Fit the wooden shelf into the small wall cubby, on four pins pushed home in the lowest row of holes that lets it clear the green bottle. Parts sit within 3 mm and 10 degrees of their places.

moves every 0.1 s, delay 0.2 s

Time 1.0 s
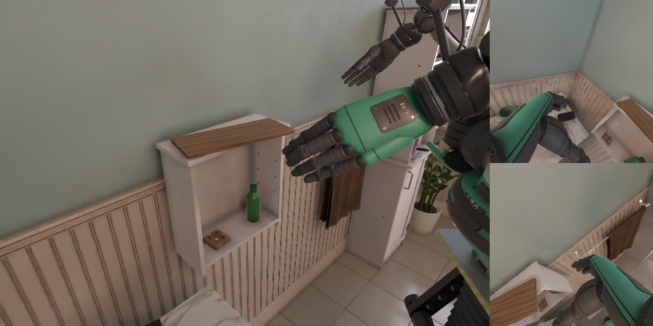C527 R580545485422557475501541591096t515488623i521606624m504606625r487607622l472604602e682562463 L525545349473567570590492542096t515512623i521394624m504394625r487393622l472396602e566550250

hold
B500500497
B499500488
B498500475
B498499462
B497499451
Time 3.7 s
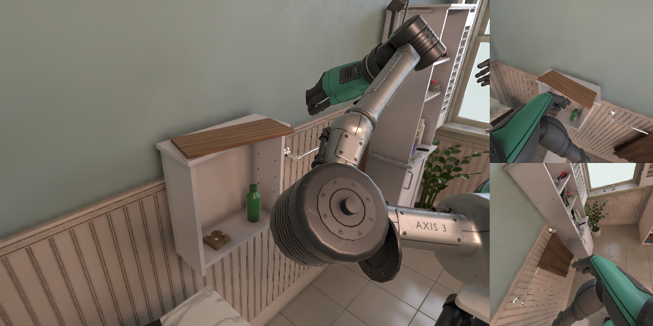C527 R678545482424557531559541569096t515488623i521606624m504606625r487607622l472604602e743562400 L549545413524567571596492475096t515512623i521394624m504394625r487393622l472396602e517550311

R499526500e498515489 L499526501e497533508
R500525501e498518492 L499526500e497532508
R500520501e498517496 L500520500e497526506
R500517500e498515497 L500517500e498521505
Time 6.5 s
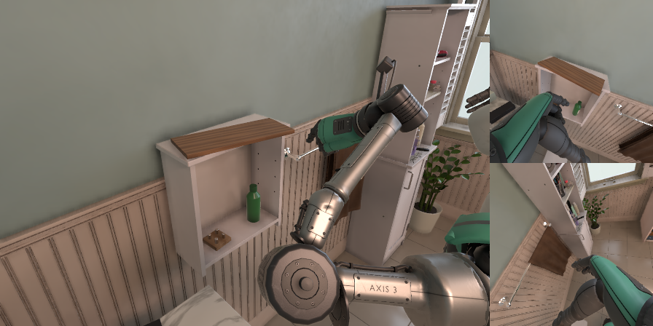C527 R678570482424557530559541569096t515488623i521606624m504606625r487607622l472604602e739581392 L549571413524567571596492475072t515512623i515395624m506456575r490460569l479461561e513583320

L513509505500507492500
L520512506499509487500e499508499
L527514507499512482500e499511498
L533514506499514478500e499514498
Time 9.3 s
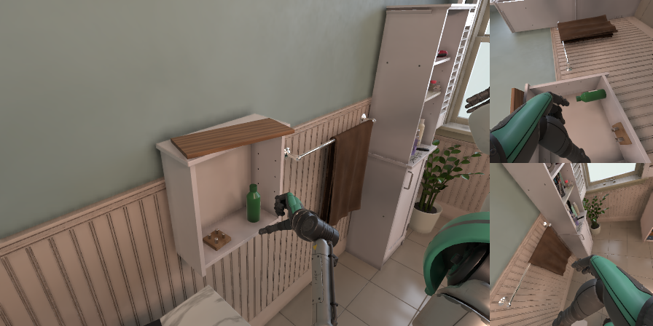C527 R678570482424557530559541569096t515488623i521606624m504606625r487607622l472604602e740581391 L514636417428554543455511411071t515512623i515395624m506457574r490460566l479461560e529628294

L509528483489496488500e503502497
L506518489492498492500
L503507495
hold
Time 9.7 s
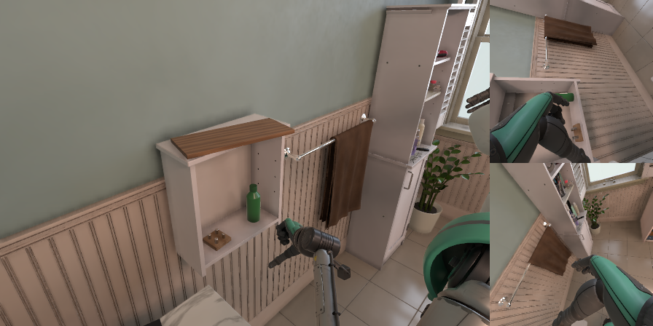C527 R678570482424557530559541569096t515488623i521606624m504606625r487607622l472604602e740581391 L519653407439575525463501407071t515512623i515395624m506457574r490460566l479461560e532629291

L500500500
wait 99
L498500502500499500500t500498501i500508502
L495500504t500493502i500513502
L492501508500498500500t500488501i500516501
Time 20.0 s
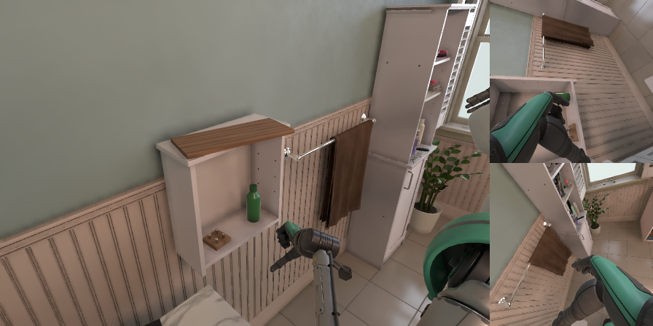C527 R678570482424557530559541569096t515488623i521606624m504606625r487607622l472604602e740581391 L519654406440577524463500407071t515512623i515395624m506457574r490460566l479461560e532629291

L488501511t500487501i500512500
L485502515500498500500t500490500i500511500
L483502517500497500500i500512500
L483502518500497501500t500496499i500512500
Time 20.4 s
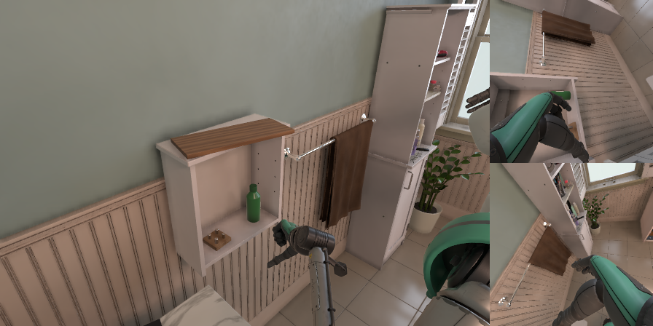C527 R678570482424557530559541569096t515488623i521606624m504606625r487607622l472604602e740581391 L516654409440577522466500406052t515502625i515411625m506457574r490460566l479461560e531631295

L483502517500497501500t500491500i500512500
L482502517500497500500t500490500i500512500
L482502518500497500500t500491500i500505500
L482502518500497501500t500492500i500506500
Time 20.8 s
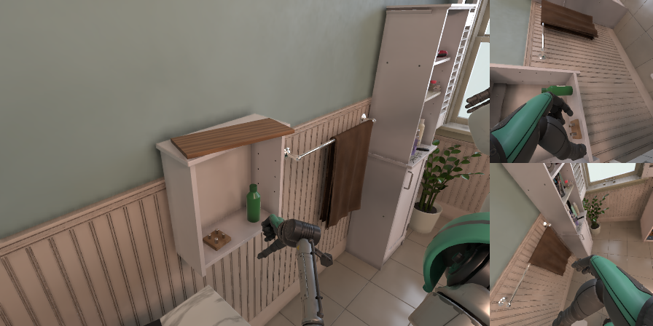C527 R678570482424557530559541569096t515488623i521606624m504606625r487607622l472604602e739581391 L508655417438576519470500405037t515494625i515425626m506457574r490460566l479461560e530635304

L482503518501497501500t500490500
L482502517501497500500t500489500
L482502517500497500500t500498499i500503499
L482502517500497500500t501492498i501510497m500500499r500500499l500499499
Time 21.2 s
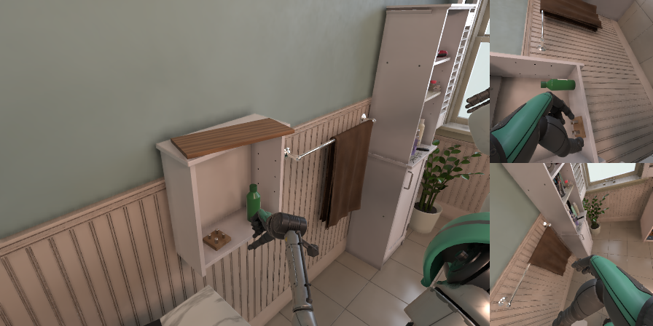C527 R678570482424557530559541569096t515488623i521606624m504606625r487607622l472604602e740581391 L500657424437576516474499403022t515482625i515433626m506457574r490460566l479461560e530638313

L482502518500497501500t500497500i499500500m500499500r499500500l500499500
L483502518500497501500t500496500m500500501r500500501
L483502518500497500500t499501500i499497501m500500501r500500501
L482502517501497500500t500492498i501508498m500500498r500500499l500500499
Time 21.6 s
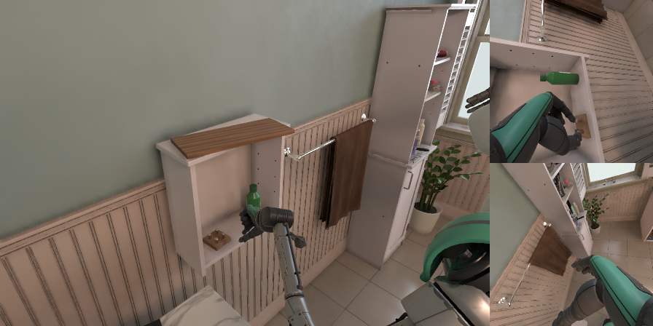C527 R678570482424557531559541569096t515488623i521606624m504606625r487607622l472604602e739581391 L493658432437576513479499402010t516474624i516440624m506457574r490460566l479461559e529638322

L482502517501497501500t500498500i500499500m500500499r500500499l500501500
L483503517500497501500
L483503517500497500500m500500501r500500501
L484503515500497500500
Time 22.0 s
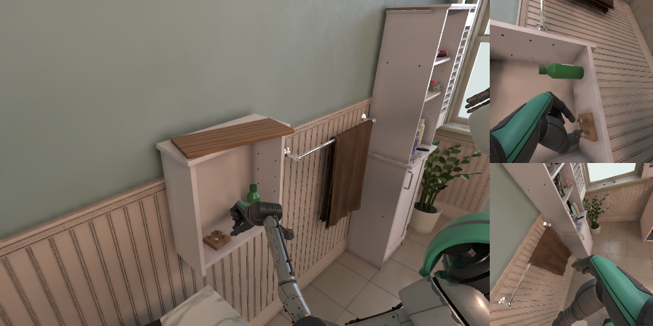C527 R678570482424557530559541569096t515488623i521606624m504606625r487607622l472604602e739581391 L485659439436576510483499401006t515469623i516440624m506456573r490460566l478461559e529637331

L486504513501498501500
L491506509501498501500
L495506506
L498505503
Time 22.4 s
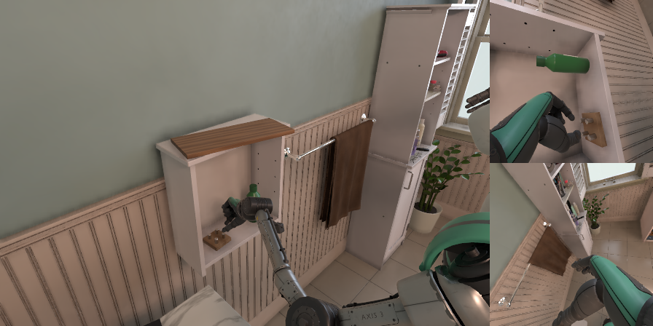C527 R678571482424557530559541569096t515488623i521606624m504606625r487607622l472604602e740581391 L478661446435576508487499401010t515471624i515435625m506456574r490460566l478461560e530635340

L499504500
hold
hold
hold
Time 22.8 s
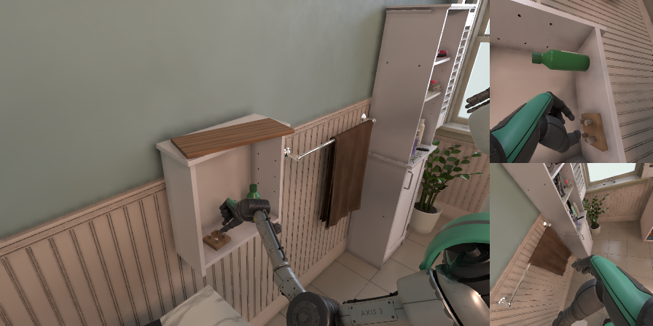C527 R678570482424557530559541569096t515488623i521606624m504606625r487607622l472604602e739581391 L477663447435576507488500401010t515471624i515435625m506456574r490460566l478461560e531635342

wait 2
L500505501t500498500i500502500
L500511501499500499500t501493499i501506499m500500498r500500498l501499498
L500515500t500498500i500502500m499500500r500500499l501500500
L500514500t500501500i500499500m500500501
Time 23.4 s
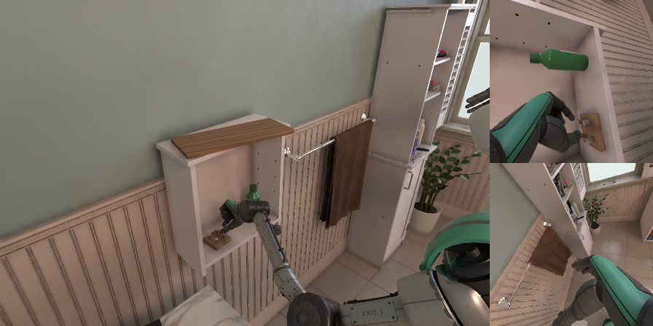C527 R678570482424557530559541569096t515488623i521606624m504606625r487607622l472604602e740581391 L477665447435576507488499401009t515471624i515436625m506456574r490460566l478461560e531636342

L500512500r500500501l500500501
L500508500
L500504500
hold
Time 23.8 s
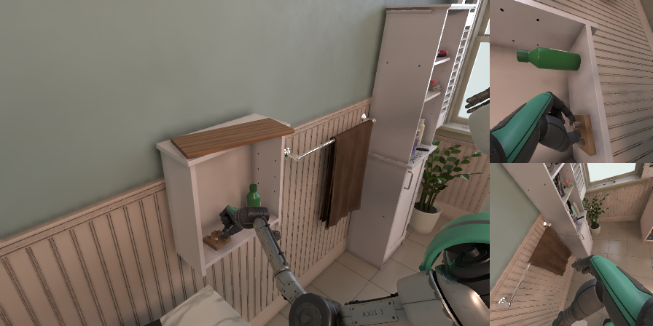C527 R678570482424557530559541569096t515488623i521606624m504606625r487607622l472604602e740581391 L477670447436576507488499401008t515470624i516436625m506456575r490460566l479461560e532637342

L500500500
hold
Lt500498500i500502500
Lt500495500i500504500
hold
Li500504500
Lt500497500i501504500
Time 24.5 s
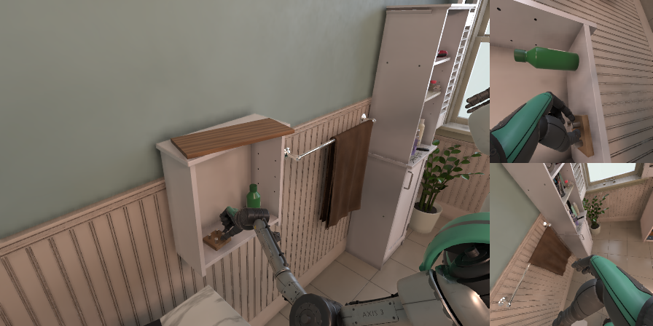C527 R678570482424557530559541569096t515488623i521606624m504606625r487607622l472604602e740581391 L477671447436576507488499401006t515469624i516438625m506456575r490460566l479461560e532637342

Lt500497500i501505500
Lt500499500i500501500
Lt500495498i500505498m500500498r500500498l500500499
Lt501493497i501506497m500500497r500500497l501500497
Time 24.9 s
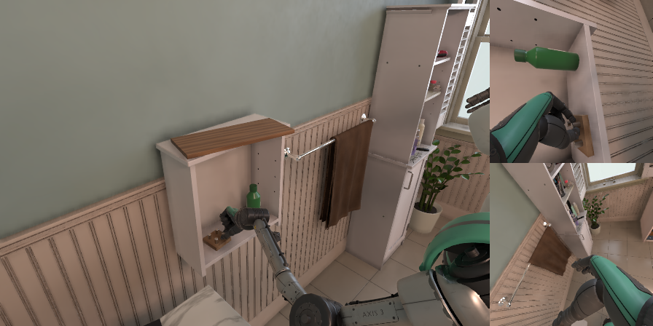C527 R678570482424557530559541569096t515488623i521606624m504606625r487607622l472604602e740581391 L477671447436576507488499401002t515466624i516441626m506456575r490460566l479461560e532637342

Lt500492498i501508498
Li501507498m500500497r500500497
Lm500500497r500500497l500500498
Lt501493498m500500497l500500498
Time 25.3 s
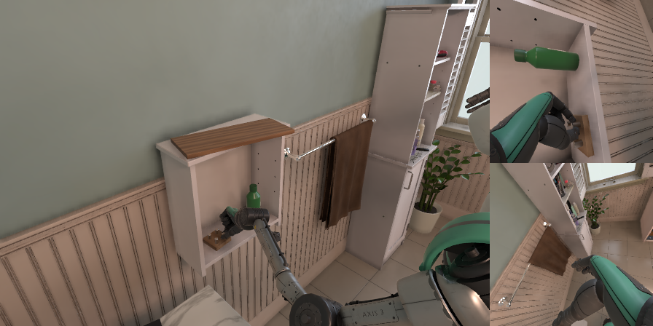C527 R678570482424557530559541569096t515488623i521606624m504606625r487607622l472604602e740581391 L477671447436576507488499401001t515465624i516442625m507456572r490460564l479461557e532637342

Lm500500497r500500497l500500498
L500497500m500500497l501499498
L500495500
L500492500m500500497r500499498l500499498
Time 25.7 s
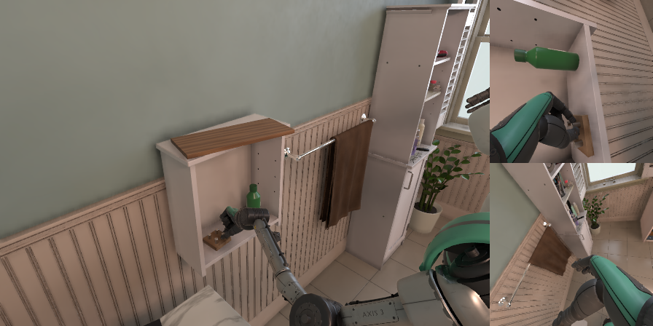C527 R678570482424557530559541569096t515488623i521606624m504606625r487607622l472604602e740581391 L477671447436576507488499401001t515465624i516442625m507456569r490460561l479461555e532637342

L500490500
L500490501
L501490502501500498500r499499499l500499499
L502487505504499494500
